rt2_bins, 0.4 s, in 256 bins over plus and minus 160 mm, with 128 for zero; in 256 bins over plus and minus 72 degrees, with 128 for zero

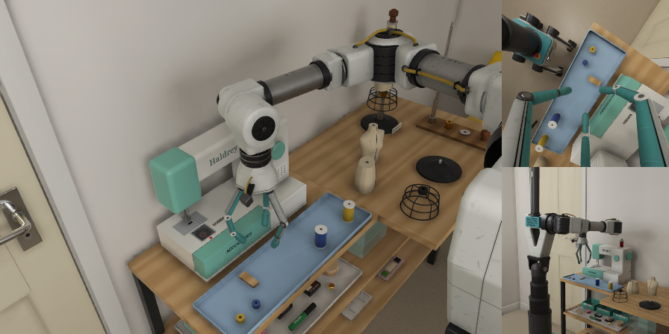R 464 10 897, 1 0 -100, 100 -2 1, 64, tips 0 -38 200, 33 20 199, -33 20 200. Base. Camera -27 497 1592, 58 -56 -59, -72 -69 -6

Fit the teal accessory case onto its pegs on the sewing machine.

0 122 128 130 128 128 128 161 128 128 128 128 128 128 128 128 128 128 128 128
